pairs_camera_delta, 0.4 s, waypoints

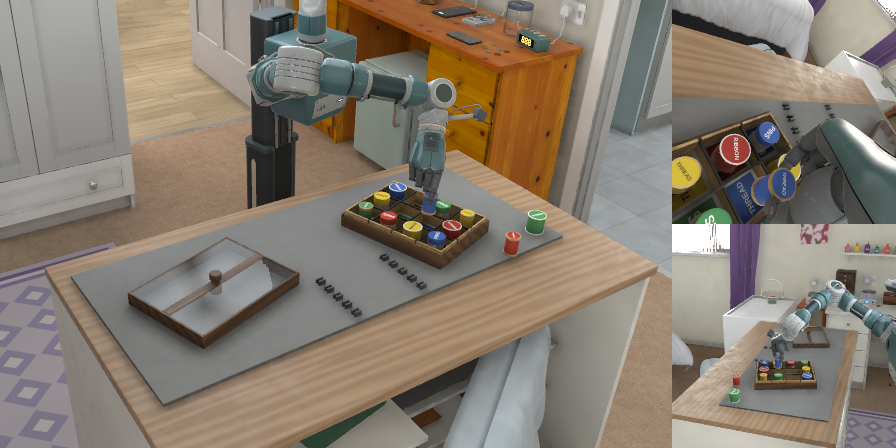R 213 -64 1771, -5 86 51, -15 50 -85, 16, tips 15 25 124, 15 68 125, 6 45 62, -10 43 56, -22 42 51. Base. Camera 1913, 4 -85 -52

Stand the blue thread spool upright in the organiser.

position x=+0 y=+9 z=+5 grip=-15 thumb thumb_x=+1 thumb_y=+16 thumb_z=-4 index index_x=+2 index_y=-15 index_z=-4 ring ring_x=+0 ring_y=-1 ring_z=+0 little little_x=+0 little_y=+0 little_z=+0 | base forward=+0 left=+0 turn_left=+0.0
